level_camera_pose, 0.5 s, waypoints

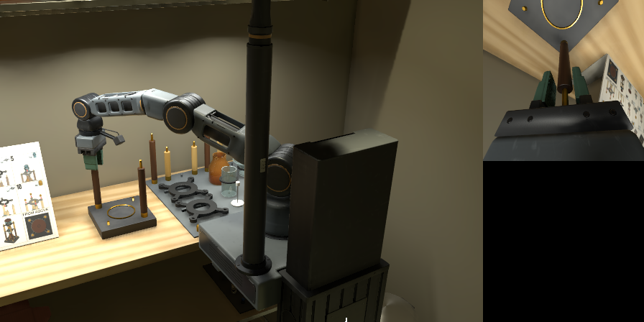R -455 686 1487, 0 100 0, -16 0 -99, 30. Base. Camera 880, 1 41 91, 100 -2 0
R386672622500600500484500401030 B500500500

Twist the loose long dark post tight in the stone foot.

R386672622500600500573500431030 B500500501
